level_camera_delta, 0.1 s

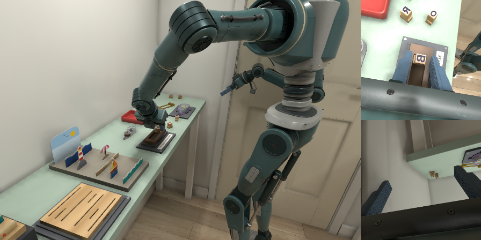R 284 338 1200, -64 67 37, -46 4 -88, 110. L -70 386 779, 20 77 61, 95 0 -31, 32. Base. Camera 438, 2 41 91, 100 -5 0

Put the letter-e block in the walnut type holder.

L500493500
